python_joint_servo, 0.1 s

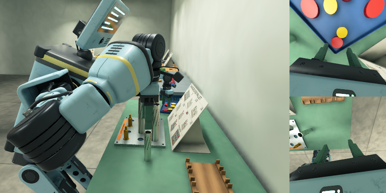R joints 132 78 -74 122 -67 115 -130, 344 -382 315, 0 1 -100, -1 -100 -1, 65. L joints 117 48 -108 62 99 -77 34, 599 442 68, -1 0 -100, 36 -93 -1, 59. Torso joints 427. Base. Camera 277 -885 542, 11 95 -29, 99 -11 2
right.servo_j([2.307, 1.369, -1.288, 2.126, -1.169, 2.011, -2.266])
right.gripper.move(0.065)
left.servo_j([2.037, 0.836, -1.878, 1.083, 1.727, -1.352, 0.592])
left.gripper.move(0.059)
torso.move(0.427)
base.move(0.000, 0.000, 0.000)

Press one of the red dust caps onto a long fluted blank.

right.servo_j([2.309, 1.377, -1.283, 2.128, -1.171, 2.022, -2.278])
left.servo_j([2.027, 0.832, -1.877, 1.072, 1.723, -1.342, 0.586])
